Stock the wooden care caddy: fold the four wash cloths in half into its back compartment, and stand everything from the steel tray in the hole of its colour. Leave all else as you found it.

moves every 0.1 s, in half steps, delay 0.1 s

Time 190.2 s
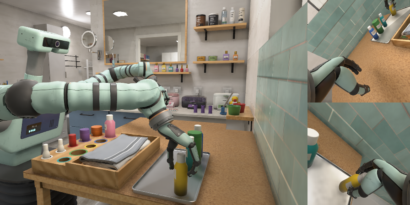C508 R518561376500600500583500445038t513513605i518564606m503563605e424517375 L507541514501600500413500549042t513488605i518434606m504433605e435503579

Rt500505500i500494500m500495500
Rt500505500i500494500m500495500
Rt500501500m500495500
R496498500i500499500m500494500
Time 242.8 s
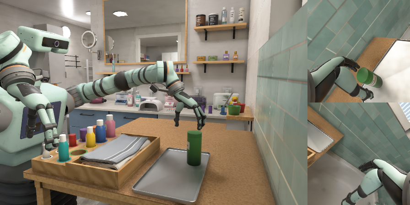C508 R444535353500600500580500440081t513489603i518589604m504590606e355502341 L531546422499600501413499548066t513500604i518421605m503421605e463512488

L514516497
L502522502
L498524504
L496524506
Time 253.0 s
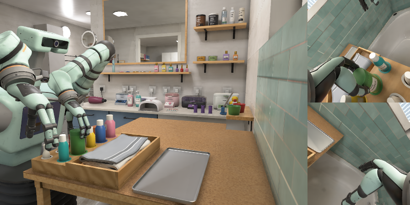C508 R443535353500600500580500440081t513489603i518589604m504590606e355502341 L436553422500600500414501552041t511490604i518435605m503436605e444476496

L498498502t502485498i499510498m501506498
Lt501495500i500503500m500502500
Lt500501500i500499500m500499500
Lm500498500
Lt500501500i500498500m500498500
Lt500502500i500498500m500498500
Lt500505500i500494500m500493500
Lt500510500i500489500m500488500
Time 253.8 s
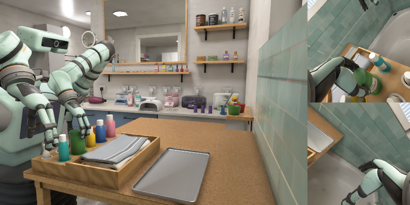C508 R443535353500600500580500440081t513489603i518589604m504590606e355502341 L436553422500600500414501552049t512493604i518431605m503432606e444476495

Lt501507500
hold
hold
hold
L500488502
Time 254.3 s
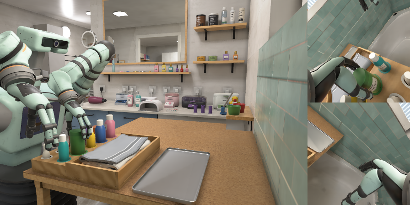C508 R443535353500600500580500440081t513489603i518589604m504590606e355502341 L436553422500600500414501552065t512500605i518422605m503422606e444476495

L500476504
L498466504
L498460502
L498456502
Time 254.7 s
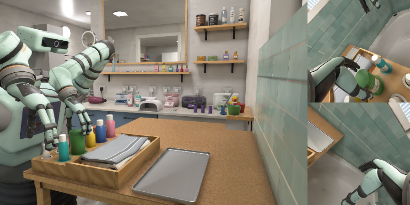C508 R443535353500600500580500440081t513489603i518589604m504590606e355502341 L436548422500600500414501552066t513500604i518422605m503422606e443474498

L498454504t500503500i500497500m500497500
L500454504t500508500i500491500m500491500
L502454504t500510499i500491499m500489500
L507458513i500493499
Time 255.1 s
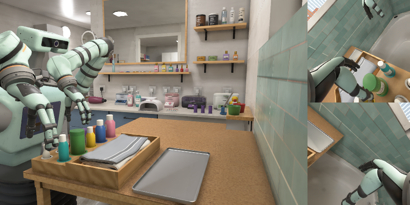C508 R443535353500600500580500440081t513489603i518589604m504590606e355502341 L436538422500600500414501552077t513505604i518416605m503416606e441471502

L512464523
L521476536
L531488546
L538492557
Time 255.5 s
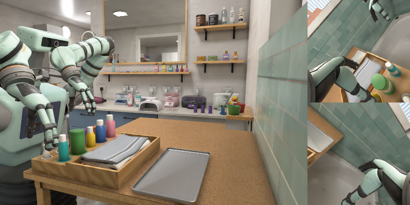C508 R443535353500600500580500440081t513489603i518589604m504590606e355502341 L440532427500600499414501552081t512510603i518411604m503410606e443470511

L544492563
L545494567
L547494568
L547494568
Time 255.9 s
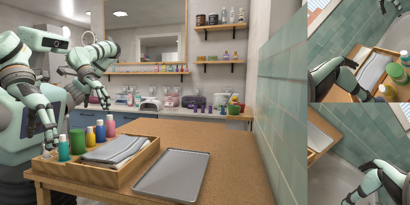C508 R444535353500600500580500440081t513489603i518589604m504590606e355502341 L450531441500600499414501552081t512511603i518411604m503410606e448474528

L547492570
L547492570
L547494570
L547494570
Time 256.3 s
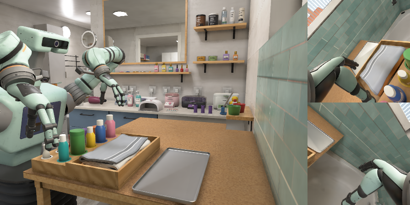C508 R443535353500600500580500440081t513489603i518589604m504590606e355502341 L461530456500600499414501552081t512511603i518411604m503410606e449481545

L545492571
L539494575
L533496577502500500500
L528496578502502500500
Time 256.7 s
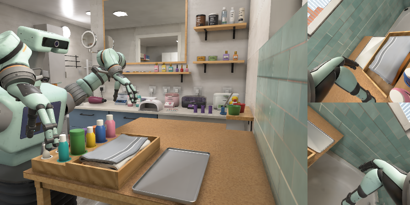C508 R444535353500600500580500440081t513489603i518589604m504590606e355502341 L471530472500600499414501552081t512511603i518411604m503410606e446490561

L526496578
L524496578500502500500
L524496578
L524494578502502500500
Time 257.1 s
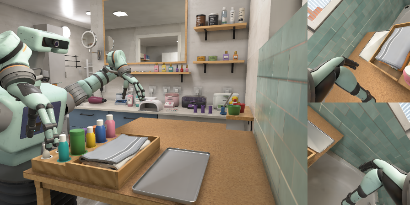C508 R444535353500600500580500440081t513489603i518589604m504590606e355502341 L477529489500600499415500553081t512511603i518411604m503410606e438498575

L523496574502504500500
L521496566
L518496557
L515494547
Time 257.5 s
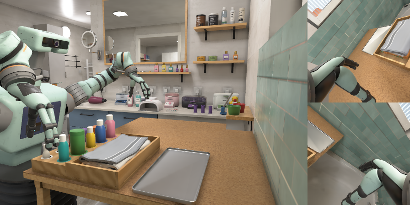C508 R444535353500600500580500440081t513489603i518589604m504590606e355502341 L482529505500600499417500555081t512511603i518411604m503410606e430505583

L511496539500502500500
L508498527
L503498518
L499496508
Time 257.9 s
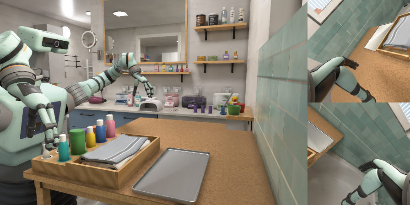C508 R444535353500600500580500440081t513489603i518589604m504590606e355502341 L485529512500600499417500556081t512511603i518411604m503410606e427507586

hold
L498496500
hold
hold
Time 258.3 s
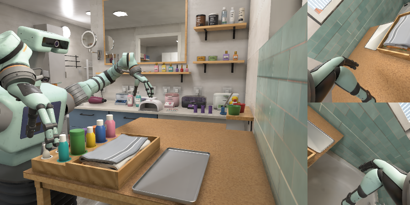C508 R444535353500600500580500440081t513489603i518589604m504590606e355502341 L485529513500600499417500556081t512511603i518411604m503410606e427507586

hold
hold
hold
hold
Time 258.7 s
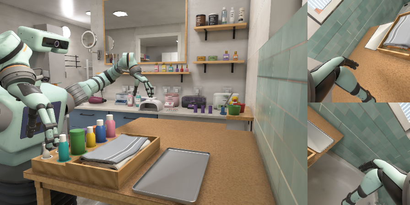C508 R444535353500600500580500440081t513489603i518589604m504590606e355502341 L485529513500600499417500556081t512511603i518411604m503410606e427507586

hold
hold
hold
hold
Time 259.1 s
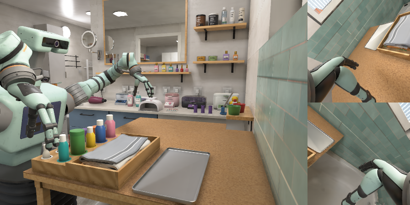C508 R444535353500600500580500440081t513489603i518589604m504590606e355502341 L485529513500600499417500556081t512511603i518411604m503410606e427507586

done
